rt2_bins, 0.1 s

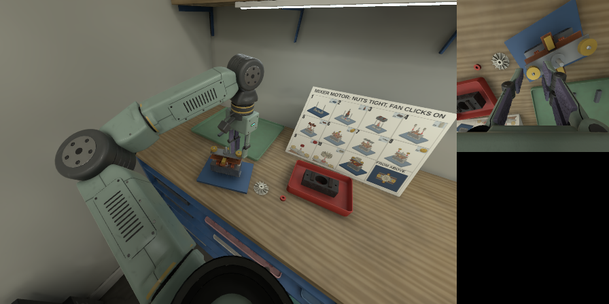R 636 -13 1003, 0 0 -100, 67 75 0, 33. Base. Head 3 42. Camera 240 4 1349, 74 4 -67, 5 -100 0

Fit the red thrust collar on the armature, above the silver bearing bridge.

0 128 128 131 128 128 128 184 128 128 128 128 128
